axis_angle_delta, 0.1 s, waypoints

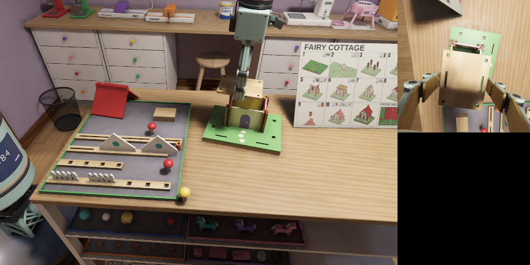R 912 197 171, -3 0 -100, -18 -98 1, 115. Camera 806 -521 578, -3 75 -66, 100 6 2

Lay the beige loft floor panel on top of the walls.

position: 3.0 -0.2 -1.3; rotation: 0.03 -0.96 0.28 1.7; gripper: 10.5
